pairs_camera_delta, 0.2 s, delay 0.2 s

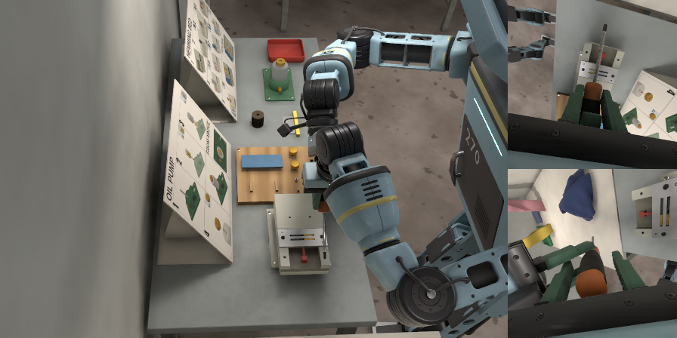R 152 44 1194, 1 100 -3, -5 3 100, 58. L 153 74 1185, -3 59 81, -100 2 -5, 26. Base. Camera 1193, 3 -66 -75

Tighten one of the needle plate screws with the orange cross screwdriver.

R: position x=-1 y=+1 z=+0 rotation rx=+0.0 ry=-0.2 rz=+0.3 grip=-40 | L: position x=+0 y=+0 z=+0 grip=-26 | base forward=+0 left=+0 turn_left=+0.0
